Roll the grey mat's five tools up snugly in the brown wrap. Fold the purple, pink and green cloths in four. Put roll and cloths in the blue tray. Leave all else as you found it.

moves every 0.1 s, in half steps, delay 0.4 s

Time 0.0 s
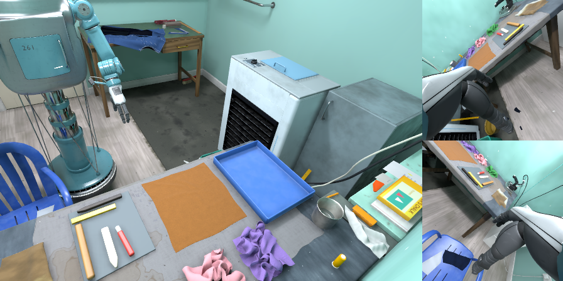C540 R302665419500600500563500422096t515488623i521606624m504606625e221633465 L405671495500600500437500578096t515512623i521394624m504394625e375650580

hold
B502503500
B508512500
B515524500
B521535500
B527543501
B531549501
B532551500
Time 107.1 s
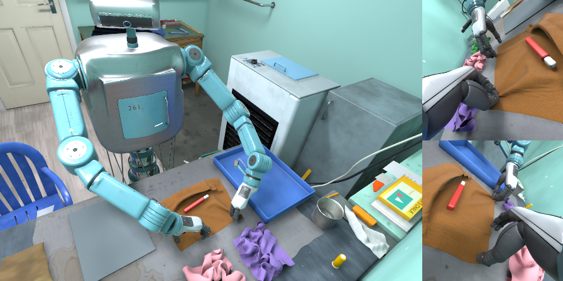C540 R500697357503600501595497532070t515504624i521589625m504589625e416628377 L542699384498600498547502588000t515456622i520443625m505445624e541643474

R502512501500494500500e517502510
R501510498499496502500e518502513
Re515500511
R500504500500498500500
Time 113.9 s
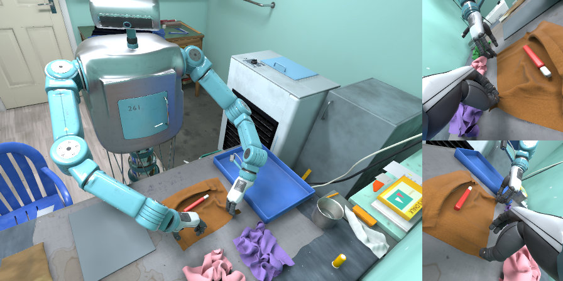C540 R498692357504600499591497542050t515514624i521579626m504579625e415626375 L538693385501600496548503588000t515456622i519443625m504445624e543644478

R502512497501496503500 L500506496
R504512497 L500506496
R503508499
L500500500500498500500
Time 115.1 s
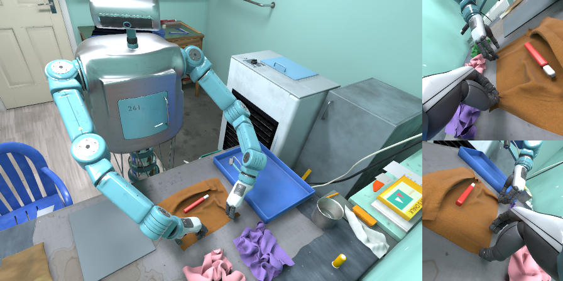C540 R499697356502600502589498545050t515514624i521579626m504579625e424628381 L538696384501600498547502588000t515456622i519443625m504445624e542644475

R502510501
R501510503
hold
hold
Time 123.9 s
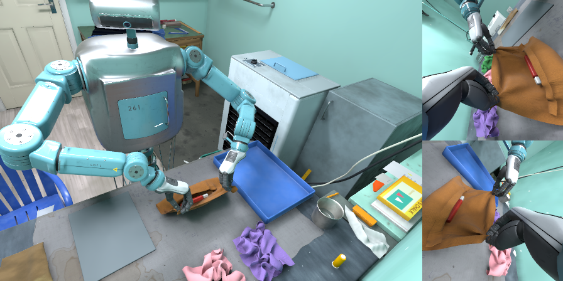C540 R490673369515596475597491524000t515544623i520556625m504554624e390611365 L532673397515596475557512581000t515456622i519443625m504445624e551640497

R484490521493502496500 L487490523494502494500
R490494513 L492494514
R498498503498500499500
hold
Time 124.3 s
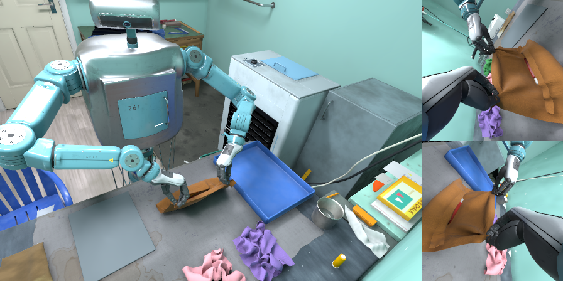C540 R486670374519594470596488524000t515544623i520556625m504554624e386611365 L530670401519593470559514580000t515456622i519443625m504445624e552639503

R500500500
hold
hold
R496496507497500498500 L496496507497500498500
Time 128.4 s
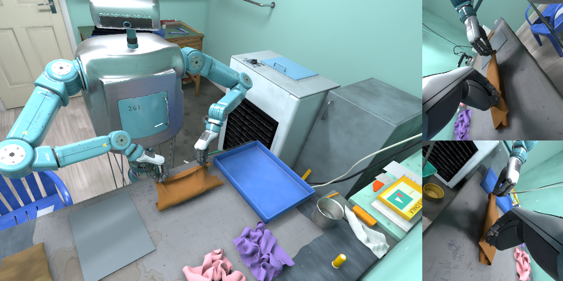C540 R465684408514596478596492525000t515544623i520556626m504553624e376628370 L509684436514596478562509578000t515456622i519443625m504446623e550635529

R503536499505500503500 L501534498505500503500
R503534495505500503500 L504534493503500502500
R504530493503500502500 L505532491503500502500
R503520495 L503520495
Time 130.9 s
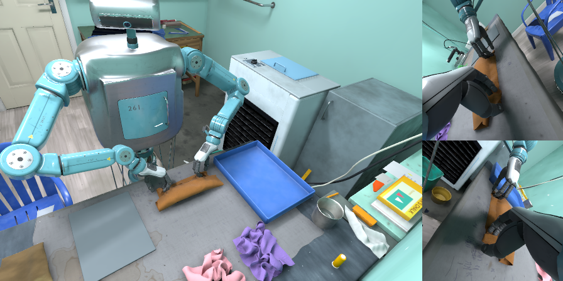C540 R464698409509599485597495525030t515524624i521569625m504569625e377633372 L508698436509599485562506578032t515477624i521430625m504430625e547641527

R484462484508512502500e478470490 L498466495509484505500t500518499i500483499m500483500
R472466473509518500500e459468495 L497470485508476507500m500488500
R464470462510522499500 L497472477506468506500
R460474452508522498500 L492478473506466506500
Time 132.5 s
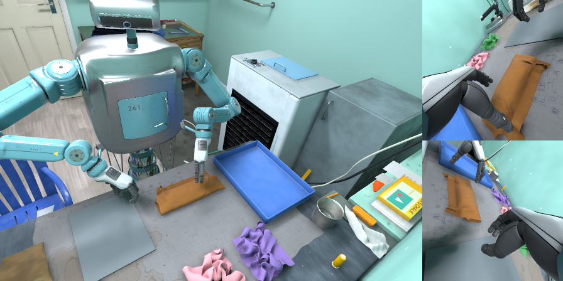C540 R442678381509600498597491476030t515524624i521569625m504569625e345614377 L503681421500600500493500600096t515510624i521396625m504396626e537657505

R492496445499524502500 L479504472500466500500
R496498454498518499500 L481504476500474500500
R498498467498514499500e505494496 L486504483498482499500
R498500483 L493502492498490499500
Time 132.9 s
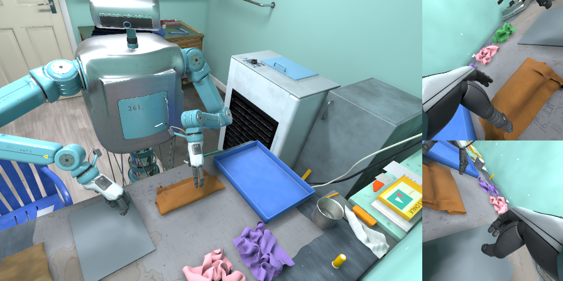C540 R439676368508600497590491457030t515524624i521569625m504569625e342612379 L499681414500600500463500593096t515510624i521396625m504396626e527663494

L499500497500496500500
hold
R500500500
hold
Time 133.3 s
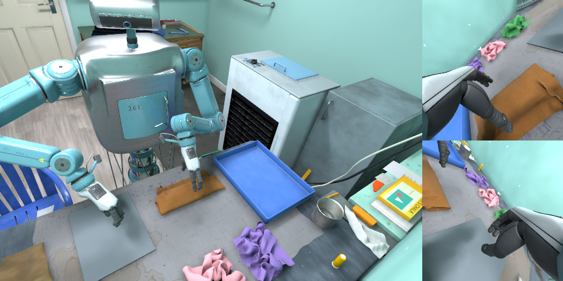C540 R438675359507600495584491446030t515524624i521569625m504569625e343611378 L496682410500600500448500585096t515510624i521396625m504396626e518666486

L502510497503500502500
L505522487510500506500e504496489
L507534483513500510500
L507540483513500510500
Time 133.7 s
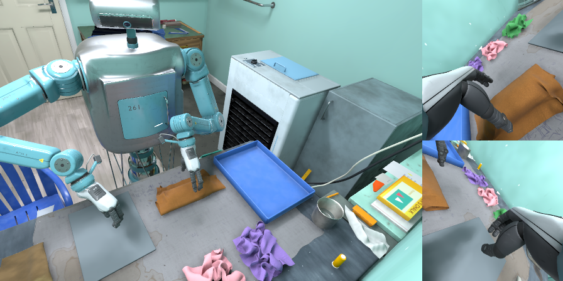C540 R437676358507600495584491446030t515524624i521569625m504569625e343611378 L496682409500600500447500585096t515510624i521396625m504396626e518666486

L503538490510500506500
L503530495505500503500
L501526498
L501524498502500501500
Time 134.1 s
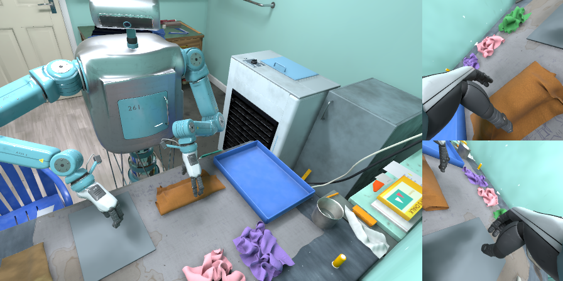C540 R437676358507600495584491446030t515524624i521569625m504569625e343611378 L496686407496600506447493584096t515510624i521396625m504396626e518666484

L500524500
L498522499
L500518500
hold
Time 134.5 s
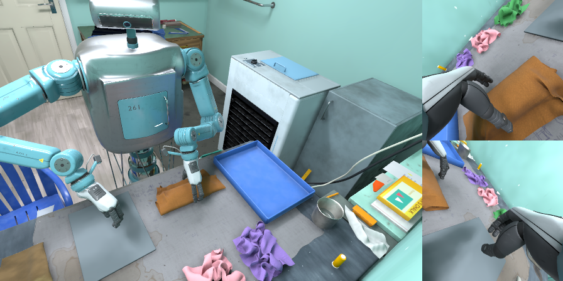C540 R437675358507600495584491446030t515524624i521569625m504569625e343611378 L497693406493599511447487584096t515510624i521396625m504396626e517666484

hold
hold
Lt500495501i500506501m500502500
Lt500493501i500507501m500504500
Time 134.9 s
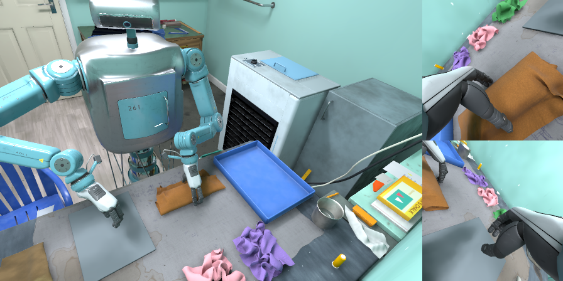C540 R437675358507600495584491446030t515524624i521569625m504569625e343611378 L497697406493599512447486584096t515510624i521396625m504396626e516667485

Li500506500
Lt500496500i500504500m500504500
Lt500496500i500504500m500504500
Lt500496500i500505500m500504500
Lt500496500m500504500
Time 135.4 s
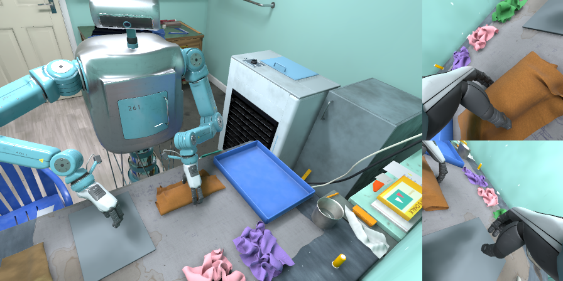C540 R437675358507600495584491446030t515524624i521569625m504569625e343611378 L497697406493599512447486584089t515505625i521402626m504398626e516667485

Lt500496500i500504500m500504500
Lt500496500i500505500m500504500
Lt500496500m500505500
Lt500496500i500505500m500505500
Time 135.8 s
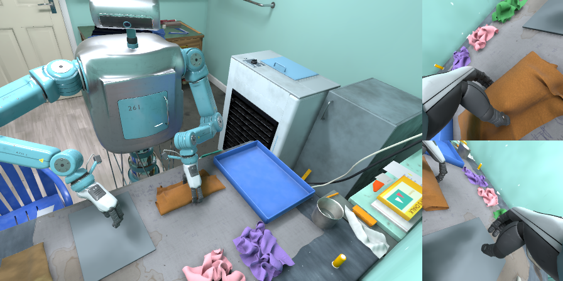C540 R437675358507600495584491446030t515524624i521569625m504569625e343611378 L497697406493599512447486584079t515500625i521408626m504403626e516667485

Lt500496500i500505500m500505500
Lt500496500i500505500m500505500
Li500505500m500505500
Lt500499500i500505500m500505500
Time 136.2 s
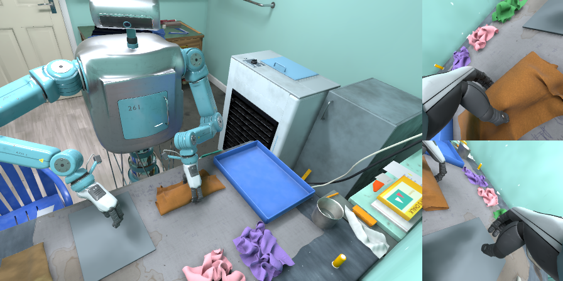C540 R437675358507600495584491446030t515524624i521569625m504569625e343611378 L497697406493599512447486584071t515496625i521412625m504409626e516667485

Lt499500500i500505500m500505500
Lt500499500i500505500m500505500
Lt500499500i500505500m500505499
Li500505500m500506499
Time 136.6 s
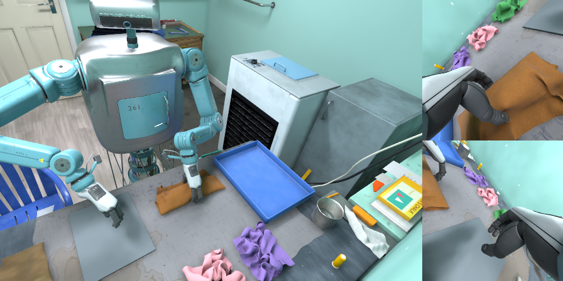C540 R437675358507600495584491446030t515524624i521569625m504569625e343611378 L497697406493599512447486584067t515496624i521414625m504413626e516667485

Li500505500
Li500505500m500505500
Li500505500m500505500
Lt500497501i500505500m500505500
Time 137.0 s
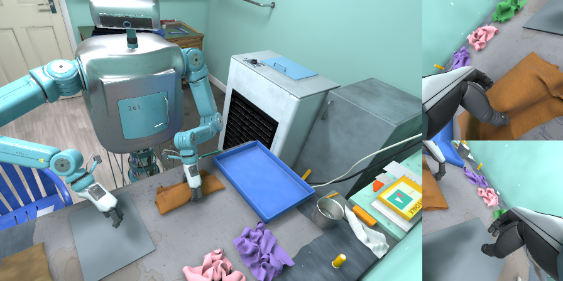C540 R437675358507600495584491446030t515524624i521569625m504569625e343611378 L497697406493599512447486584067t515499624i521418625m504417625e516667485

Li500505500m500506500
Lt500493501i500502500m500501500
Lt500488501i500503499m500502499
Lt501484501i500506499m500503499
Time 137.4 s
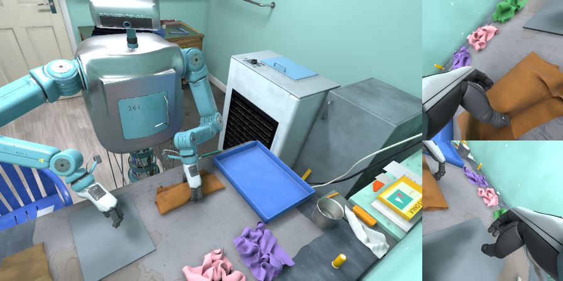C540 R437675358507600495584491446030t515524624i521569625m504569625e343611378 L497697406493599512447486584066t515501624i521420626m504419626e516667485

hold
hold
hold
hold
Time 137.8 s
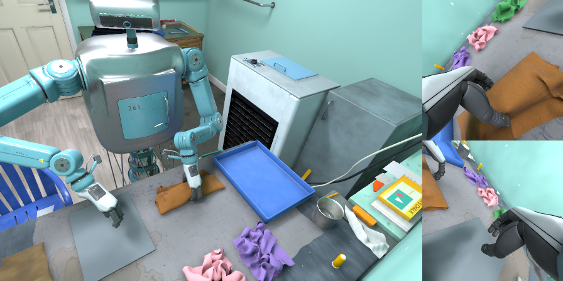C540 R437675359507600495584491446030t515524624i521569625m504569625e343611378 L497697406493599512447486584066t515502624i521421625m504420626e516667485

hold
hold
hold
hold
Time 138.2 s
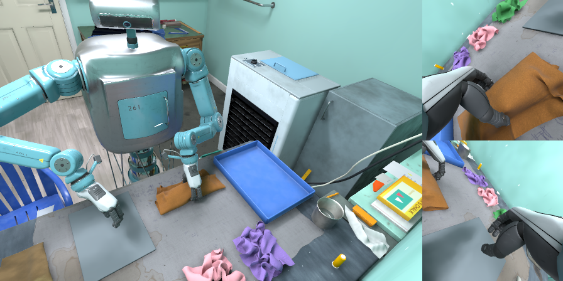C540 R437675359507600495584491446030t515524624i521569625m504569625e343611378 L497697406493599512447486584066t515501624i522420625m504420626e516667485

hold
hold
hold
hold
hold
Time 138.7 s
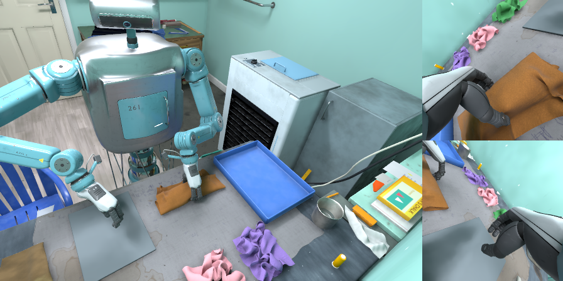C540 R437675359507600495584491446030t515524624i521569625m504569625e343611378 L497697406493599512447486584066t515501624i522420625m504420626e516667485

hold
hold
hold
hold
hold
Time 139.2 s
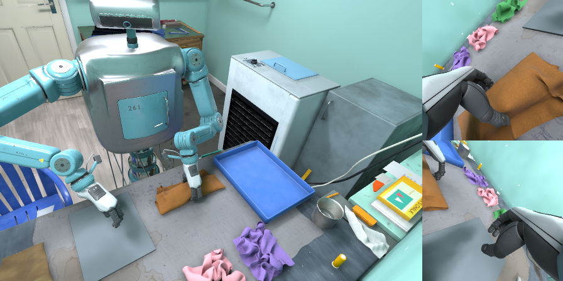C540 R437675359507600495584491446030t515524624i521569625m504569625e343611378 L497697406493599512447486584066t515501624i522420625m504420626e516667485

hold
hold
hold
hold
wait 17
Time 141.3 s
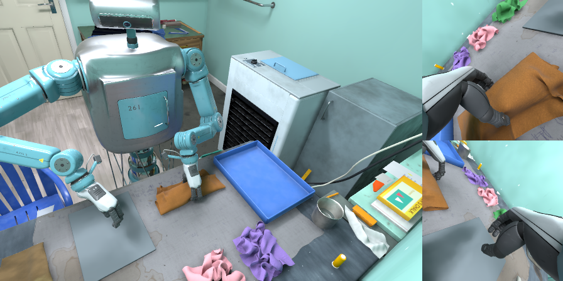C540 R437675358507600495584491446030t515524624i521569625m504569625e343611378 L497697406493599512447486584065t515501624i522420625m504420626e516667485

hold
hold
hold
hold
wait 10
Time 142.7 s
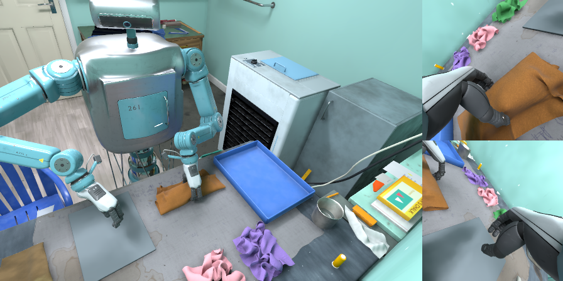C540 R437675358507600495584491446030t515524624i521569625m504569625e343611378 L497697406493599512447486584065t515501624i522420625m504420626e516667485

hold
hold
hold
hold
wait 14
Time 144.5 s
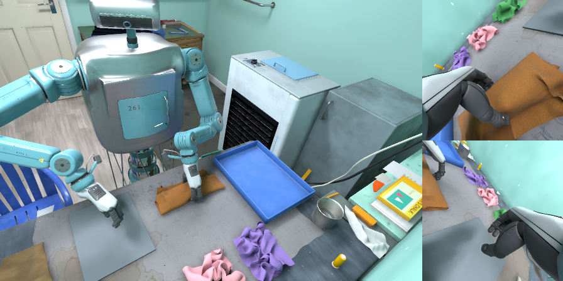C540 R437675358507600495584491446030t515524624i521569625m504569625e343611378 L497697406493599512447486584065t515500624i522420625m504420626e516667485

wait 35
L499500502498500499500i499506499m500503499
L497500505497500498500t500492501i499499501m500497500
L496500507497500498500t500498501i500490501m500489500
L496500507497500498500t500502500i500487500m500486500
L497500505495500497500t500504500i500488499m500488500
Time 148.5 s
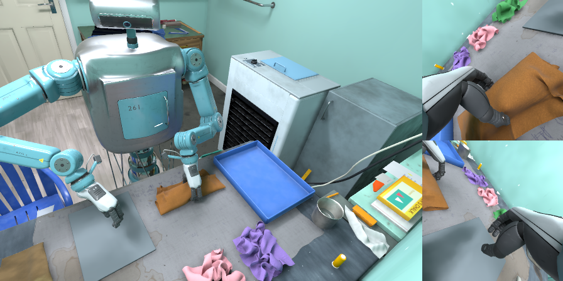C540 R437675358507600495584491446030t515524624i521569625m504569625e343611378 L497697406493599512447486584065t515500624i522420625m504420626e516667485

L495498504493500496500i500494499m500494499
L494498506491500495500m500498500
L494502506491500495500
L496504507491500495500
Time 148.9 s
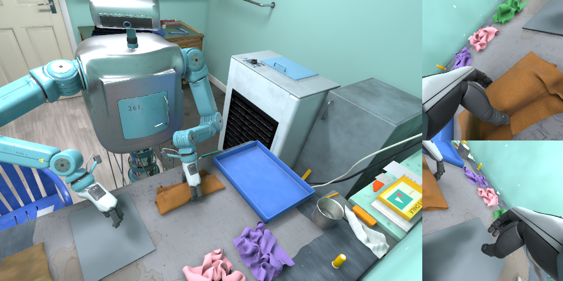C540 R437675358507600495584491446030t515524624i521569625m504569625e343611378 L496697407494599509447489584076t515499625i521408626m504408626e516667487

L498504503491500495500
L499504502
hold
hold
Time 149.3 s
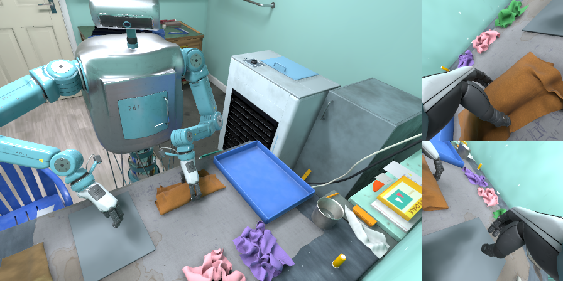C540 R437675358507600495584491446030t515524624i521569625m504569625e343611378 L495697408497600504447495585082t515502625i521405625m504404625e516668490

hold
Lt500497500i500506500m500504500
hold
Lt500497500i500505500m500504500
Lt500497499i500506500m500505499
Li500506500
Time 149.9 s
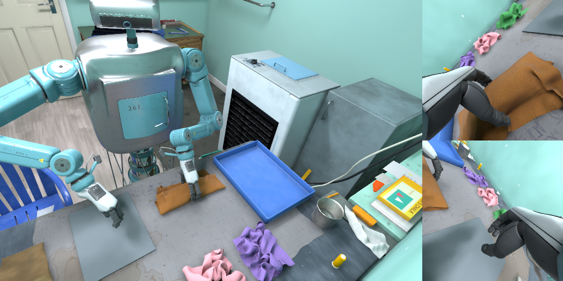C540 R437675358507600495584491446030t515524624i521569625m504569625e343611378 L495698409499600500447500585082t515502625i521405625m504404626e516669492

Lt500496500i500506500m500505500
Lt500494500i500506500m500505500
Lt500494500m500505500
Li500506500m500505500
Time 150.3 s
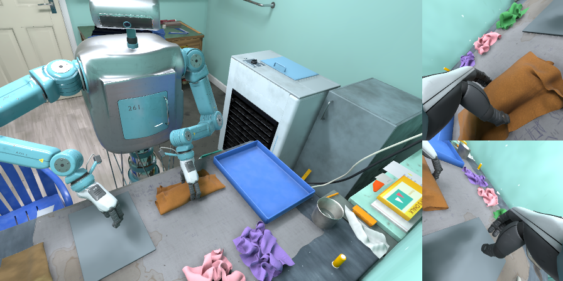C540 R437675358507600495584491446030t515524624i521569625m504569625e343611378 L495698409499600500447500585073t516498625i521411625m504409625e516669492

Lt500499500i500501500
Lm500505500
Lt500495500i500502500m500501500
Lt500487500i500507500m500503500
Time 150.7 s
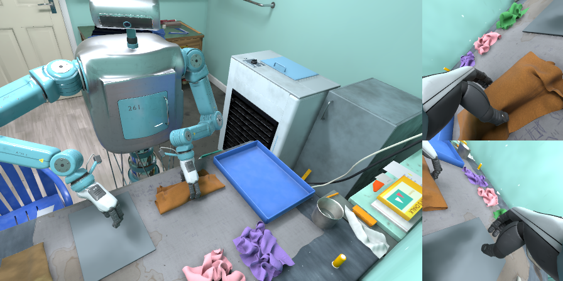C540 R437675358507600495584491446030t515524624i521569625m504569625e343611378 L495698409499600500447500585066t516496624i521415625m504414625e516669492

Lt500480499i499512499m500506499
Lt501478499i499514499m500507499
Lt501478499
Lt501482500i500511500
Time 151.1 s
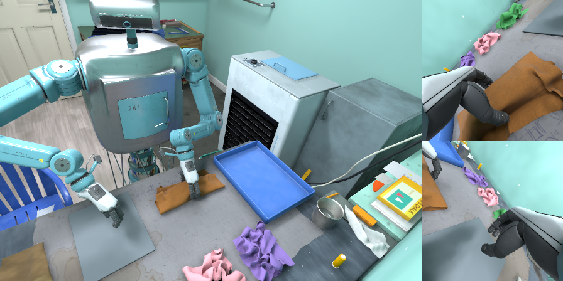C540 R437676358507600495584491446030t515524624i521569625m504569625e343611378 L495698408500600500447500585066t516496624i521415625m504415625e516669492

L501510503503500499500t501487500i500507500
Lt501487499i500508500
Lt501485499m500507500
Lt501484499i500509500
